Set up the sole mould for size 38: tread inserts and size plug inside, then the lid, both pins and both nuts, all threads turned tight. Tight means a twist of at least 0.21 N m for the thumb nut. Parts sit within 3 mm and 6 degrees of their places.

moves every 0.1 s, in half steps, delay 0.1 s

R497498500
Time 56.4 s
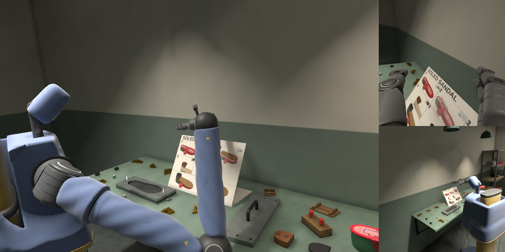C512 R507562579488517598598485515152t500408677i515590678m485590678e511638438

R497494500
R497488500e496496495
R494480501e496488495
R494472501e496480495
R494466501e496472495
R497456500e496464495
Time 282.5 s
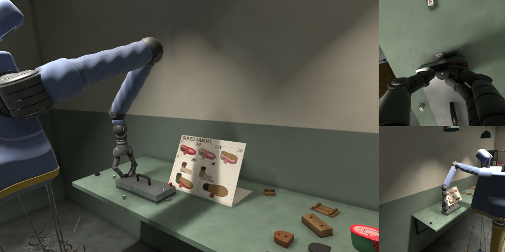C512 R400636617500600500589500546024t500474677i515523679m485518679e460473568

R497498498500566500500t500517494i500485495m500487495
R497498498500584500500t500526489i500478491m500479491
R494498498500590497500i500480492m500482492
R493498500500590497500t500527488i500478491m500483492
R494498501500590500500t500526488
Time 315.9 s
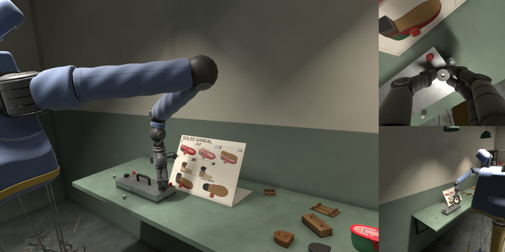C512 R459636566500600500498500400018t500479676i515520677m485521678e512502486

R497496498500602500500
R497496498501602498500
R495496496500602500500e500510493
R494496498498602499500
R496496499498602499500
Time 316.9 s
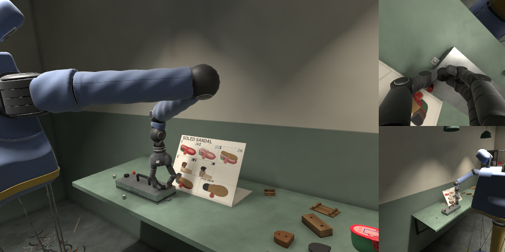C512 R460636566500600500404500528018t500479676i515519677m485520677e513509482

R493496500500602500500
R493496500500602500500e500514493
R494496501500602500500
R494496501500602500500
R494496501500602500500e499510494
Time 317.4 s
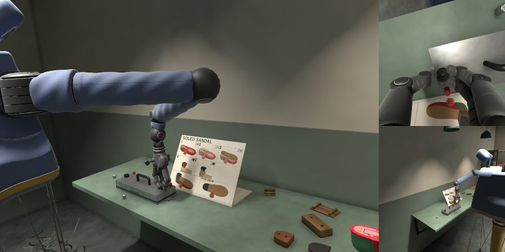C512 R459636565500600500463500593018t500479676i515519677m485520677e513513481

R494496501500602500500
R494496501501602498500
R494496501501598498500
R494496501500586500500e500510493
R496496502500566500500
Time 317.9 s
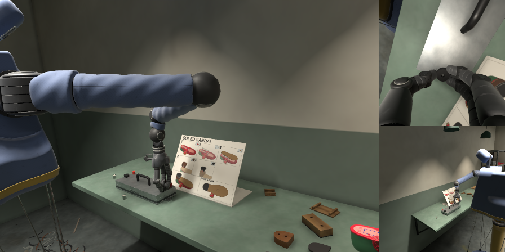C512 R459636565500600500550500587018t500479676i515519677m485520677e513515480

R496496502500536500500t500520492i500487496m500484495
hold
hold
R497496500
Rt500513495i500491497m500489496
R497494500500496500500t500503499i500498499m500497499
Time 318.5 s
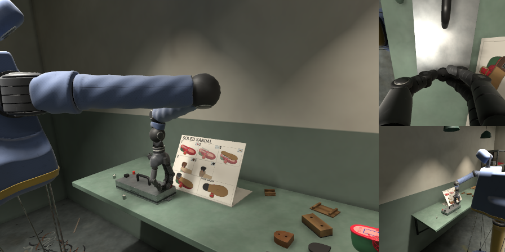C512 R459636565500600500568500573018t500479676i515519678m485521678e513516480

R497490500500488500500t500499500i500501500m500501500
R497486500500466500500t500498500i500502500m500502500
R497484500500440500500t500498500i500503500m500503500e500488500
R498486499500416500500e501482498
R498490499500404500500e501484498
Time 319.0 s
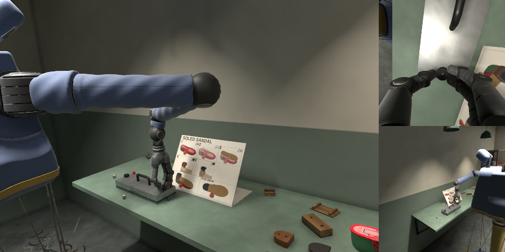C512 R459634565500600500542500591025t500476677i515522678m485524678e513513480

R498494499500400500500e501486498
R498496499500398500500t500499500i500501500
R500496500500398500500t500498500i500501500
R500496500500400500500e499492502
R498498499500400500500i500501500
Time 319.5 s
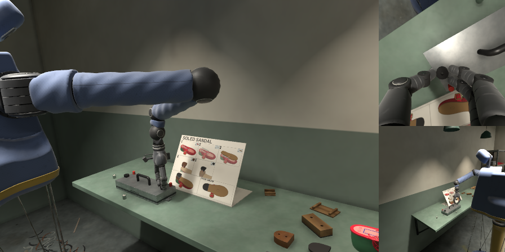C512 R459633565500600500455500589027t500475677i515524678m485525678e513510481

R497498500500398500500
R497498500500398500500
R499496502500398500500e499484504
R499498502500398500500
R499496502500398500500
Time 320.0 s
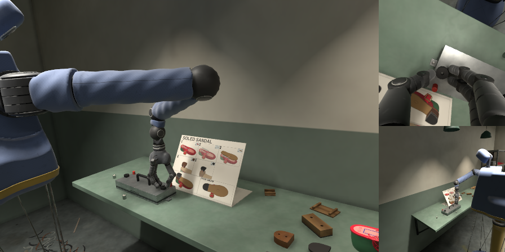C512 R459634566500600500402500519028t500474677i515525678m485525678e513507482

R497496500500400500500e500490503
R496498502500398500500
R496498502500398500500e500484503
R496498502500398500500
R497496500500400500500
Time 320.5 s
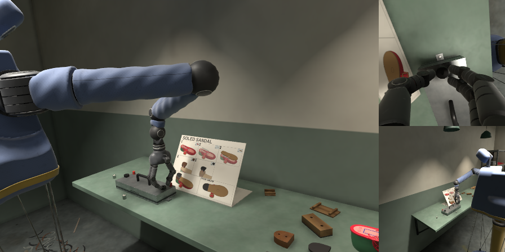C512 R459634566500600500425500434028t500474677i515525678m485525678e513504484

R494496501500400500500e499488504
R496496499500398500500
R494496501500398500500
R496498499499398502500e500490500
R496496499499398502500
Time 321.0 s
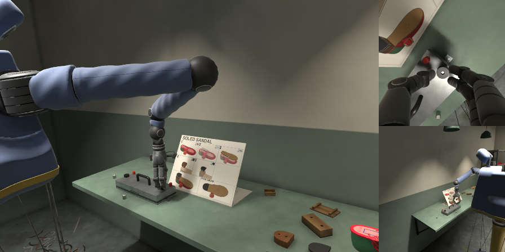C512 R459634566500600500506500400028t500474677i515525678m485525678e512500486

R496498499500398500500e500488500
R496496499502400501500
R495498496500400500500e500486500
R497498498500398500500
R497498500500398500500e498484506
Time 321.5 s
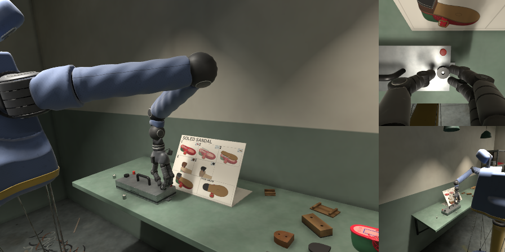C512 R458634566500600500583500444028t500474677i515525678m485525678e512497488

R497500498499398502500
R497504498500404500500
R497510498500418500500e499496504
R497510498500442500500e499496504
R497502500500470500500
